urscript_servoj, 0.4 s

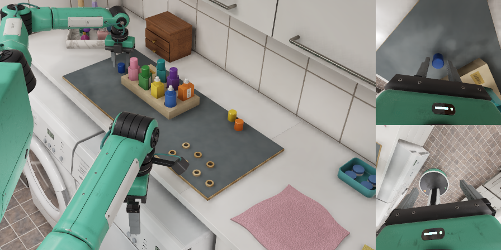R joints 112 45 -89 117 -69 98 -106, 471 -172 306, 0 0 -100, 0 -100 0, 110. L joints 105 109 -112 83 -94 81 -120, 287 807 47, 0 0 -100, 100 -8 0, 45. Torso joints 689. Base. Camera 572 -866 1101, 0 78 -63, 100 3 3
servoj([1.9463, 0.7861, -1.5480, 2.0408, -1.2014, 1.7033, -1.8584]) # right
rq_move(0) # right
servoj([1.8260, 1.9080, -1.9514, 1.4540, -1.6390, 1.4198, -2.0886]) # left
rq_move(152) # left
set_torso([0.689])
set_base([0.000, 0.000, 0.0000])

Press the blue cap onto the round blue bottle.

servoj([1.9473, 0.7865, -1.5473, 2.0405, -1.2001, 1.7045, -1.8586]) # right
servoj([1.8203, 1.9032, -1.9758, 1.4485, -1.6321, 1.3897, -2.0890]) # left
set_base([0.000, 0.000, -0.0003])
